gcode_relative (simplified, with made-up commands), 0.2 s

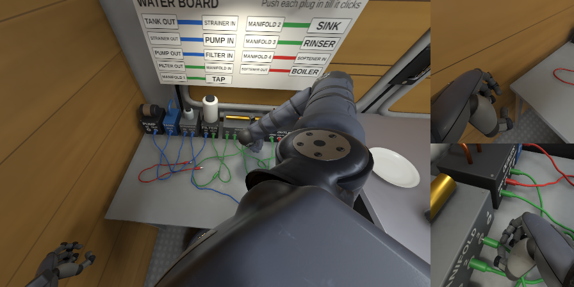R 321 -525 36, 51 -21 -83, -71 -64 -28, 0, tips 18 35 106, 19 54 107, 7 43 72, -10 41 64, -22 39 58. L 368 242 152, 18 -46 -87, -93 -36 0, 14, tips 17 -27 106, 17 -67 108, 7 -43 75, -10 -40 66, -22 -39 59. Base. Head -43 54. Camera 103 -50 702, 43 -40 -81, -68 -73 0

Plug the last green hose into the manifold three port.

T1 G91 G1 X4.4 Y-2.8 Z0.1
T1 M100 (thumb) -0.5 1.6 0.3
T1 M100 (index) -0.5 -0.9 0.3
T1 M100 (ring) 0.0 -0.7 -1.0
T2 G91 G1 X0.0 Y0.0 Z0.0 A0.0 B0.0 C0.0 S13.8
